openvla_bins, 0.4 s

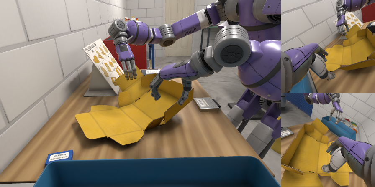R -38 -87 838, 18 89 41, 19 38 -90, 50, tips 15 15 124, 21 80 125, 4 79 125, -12 80 121. L 85 9 550, -11 79 60, 87 37 -33, 63, tips 15 -11 125, 21 -102 125, 4 -77 126, -13 -76 122. Base. Camera 1210, -4 -92 -39

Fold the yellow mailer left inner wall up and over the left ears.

128 128 128 128 128 128 132 128 128 128 128 128 128 128 128 128 128 128 128 155 115 152 142 178 155 145 128 125 128 128 128 128 128 134 128 128 133 128 128 128 128
